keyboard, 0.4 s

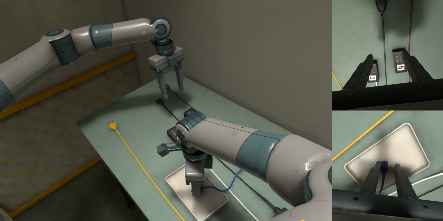R 23 641 363, 0 100 0, 12 0 99, 34. L -31 531 728, 7 99 -10, 79 0 61, 71. Camera 663, -7 65 75, 99 11 0

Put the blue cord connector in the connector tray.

R> d1 r65 s16 z46
